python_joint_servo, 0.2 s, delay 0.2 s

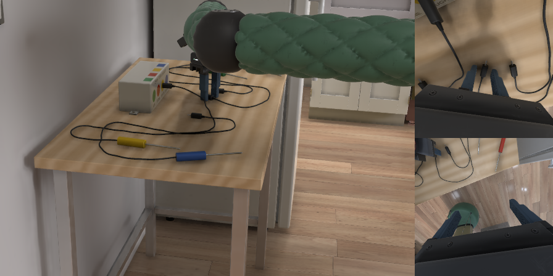R joints 136 81 -119 120 -76 101 -142, 580 -504 286, 0 0 -100, 0 -100 0, 110. L joints 86 -5 -96 69 88 -83 50, 780 -317 14, 0 0 -100, -41 -91 0, 32. Torso joints 494. Camera 306 1262 562, 27 -89 -38, -95 -30 2
right.servo_j([2.378, 1.411, -2.077, 2.087, -1.330, 1.764, -2.475])
right.gripper.move(0.110)
left.servo_j([1.507, -0.090, -1.669, 1.207, 1.534, -1.454, 0.879])
left.gripper.move(0.032)
torso.move(0.494)

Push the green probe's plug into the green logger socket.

left.servo_j([1.507, -0.091, -1.669, 1.205, 1.535, -1.456, 0.877])
left.gripper.move(0.000)
